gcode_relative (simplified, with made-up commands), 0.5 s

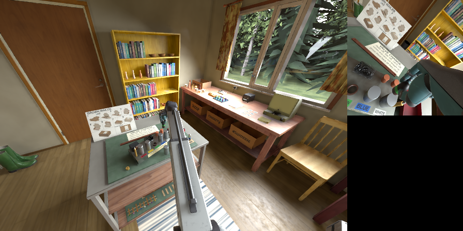R 730 -342 232, 0 0 -100, 100 -9 0, 17, tips 14 31 122, 24 61 123, 6 64 123, -8 29 64, -17 31 56. Base. Camera 24 113 797, 67 -54 -51, -63 -78 0

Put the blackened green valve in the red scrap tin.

G91 G1 X21.0 Y-94.4 Z-13.9 A0.2 B-0.1 C-8.0 S1.5
M100 (thumb) 1.3 -1.6 1.2
